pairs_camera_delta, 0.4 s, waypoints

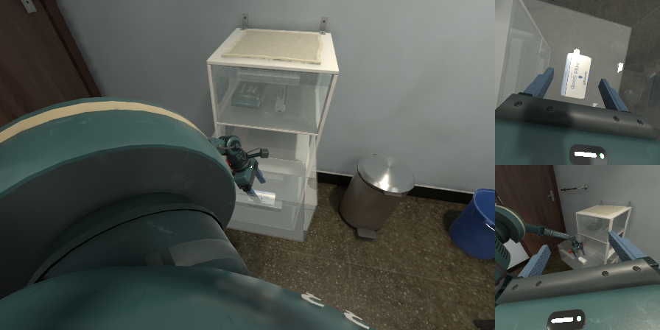R 344 21 151, -58 -52 63, 80 -50 33, 110. L 43 88 787, 48 71 52, -22 67 -71, 85. Camera 680, 0 -71 -70

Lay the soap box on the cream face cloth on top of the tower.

R: position x=+0 y=+0 z=+0 | L: position x=+6 y=+34 z=+33 rotation rx=+0.1 ry=-0.2 rz=-0.2 grip=-19
